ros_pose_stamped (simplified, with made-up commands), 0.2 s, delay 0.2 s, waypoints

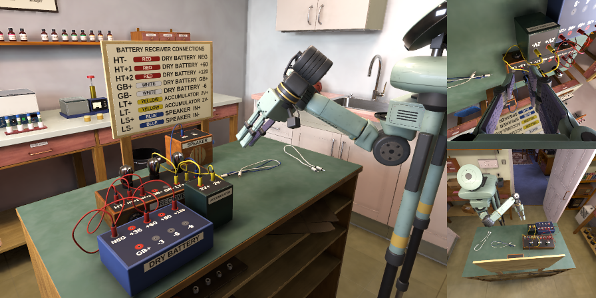R 433 499 232, 53 28 -80, 6 93 36, 25. Base. Camera -72 1071 482, 68 -64 -35, -68 -73 1
pose: {position: {x: 0.4334, y: 0.4990, z: 0.2317}, orientation: {x: 0.079, y: 0.946, z: 0.168, w: 0.265}}
gripper: {position: 0.0247}
base: {forward: 0.0000, left: 0.0000, turn_left: 0.000}

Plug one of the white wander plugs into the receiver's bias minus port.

pose: {position: {x: 0.4377, y: 0.4707, z: 0.2184}, orientation: {x: 0.091, y: 0.948, z: 0.176, w: 0.250}}
base: {forward: 0.0000, left: 0.0002, turn_left: 0.000}
